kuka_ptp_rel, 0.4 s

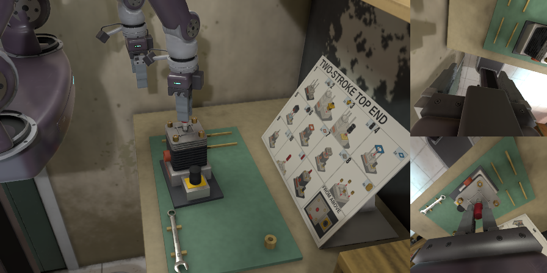R joints -36 31 32 84 0 33 61, 399 55 207, 0 0 -100, 42 91 0, 19. L joints 18 10 35 124 0 11 -12, 301 268 220, 0 0 -100, 9 -100 0, 94. Torso joints 858. Base. Camera 291 -697 677, 17 80 -58, 98 -21 0

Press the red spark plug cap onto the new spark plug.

R: PTP_REL {A1 0.07, A2 0.07, A3 -0.06, A4 -0.08, A5 0.16, A6 0.12, A7 -0.20}
R: GRIP(37.6)
L: PTP_REL {A1 0.07, A2 0.09, A3 -0.01, A4 -0.09, A5 0.07, A6 0.03, A7 -0.14}
